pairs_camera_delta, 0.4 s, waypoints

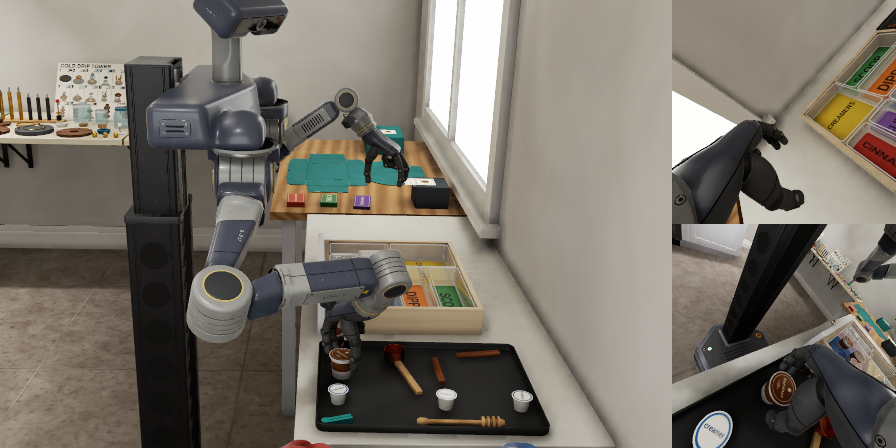R 12 250 1425, -3 95 33, -52 -29 80, 61, tips 14 9 124, 24 85 125, 6 85 125, -10 40 66, -21 39 60. L 130 -119 2022, -2 94 33, -97 -10 22, 70, tips 15 -4 124, 24 -89 126, 6 -89 125, -10 -40 66, -21 -39 60. Base. Camera 1531, 2 -94 -33

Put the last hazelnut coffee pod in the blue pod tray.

R: position x=+0 y=+5 z=+2 rotation rx=+0.0 ry=+0.0 rz=-0.1 grip=-13 thumb thumb_x=+1 thumb_y=+10 thumb_z=+0 index index_x=+0 index_y=-8 index_z=+0 middle middle_x=+0 middle_y=-8 middle_z=+0 ring ring_x=+0 ring_y=+0 ring_z=+0 little little_x=+0 little_y=+0 little_z=+0 | L: position x=+0 y=+0 z=+0 grip=+1 thumb thumb_x=+0 thumb_y=+0 thumb_z=+0 index index_x=+0 index_y=+0 index_z=+0 middle middle_x=+0 middle_y=+0 middle_z=+0 ring ring_x=+0 ring_y=+0 ring_z=+0 little little_x=+0 little_y=+0 little_z=+0 | base forward=+0 left=+0 turn_left=+0.0
